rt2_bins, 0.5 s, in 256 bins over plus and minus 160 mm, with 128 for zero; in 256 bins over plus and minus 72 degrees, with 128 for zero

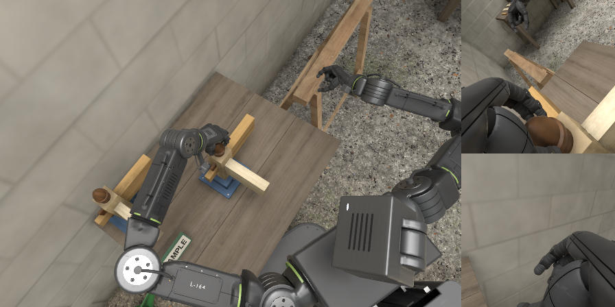R 522 -291 237, 42 49 -77, 85 -51 14, 23, tips 12 15 104, 13 64 105, 6 37 62, -8 33 55, -18 33 50. L 495 116 271, 1 0 -100, -21 98 -1, 32, tips 14 -17 104, 20 -61 105, 5 -61 105, -8 -36 47, -18 -35 43. Base. Camera 142 232 1147, 33 -15 -93, -53 -85 -6

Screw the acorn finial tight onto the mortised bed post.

0 128 128 128 128 128 128 182 128 128 128 128 128 128 128 128 128 128 128 128 128 128 128 128 128 128 128 128 128 124 128 136 129 128 122 129 128 122 129 128 128 129 128 130 130 128 128 128
